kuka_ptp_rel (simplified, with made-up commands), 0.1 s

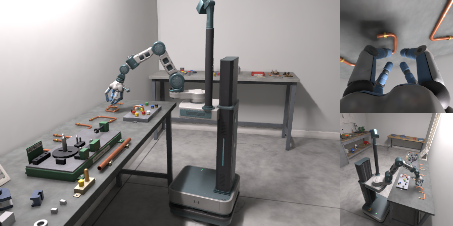R joints -22 -5 20 106 1 28 -18, 654 276 86, 39 18 -90, 64 65 41, 36, tips 0 -28 158, 27 0 158, 0 27 158, -27 0 158. Torso joints 578. Base. Camera -564 1973 606, 38 -88 -29, -92 -40 -2

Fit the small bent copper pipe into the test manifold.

PTP_REL {A1 -0.11, A2 0.11, A3 1.43, A4 -2.22, A5 0.01, A6 2.34, A7 0.00}
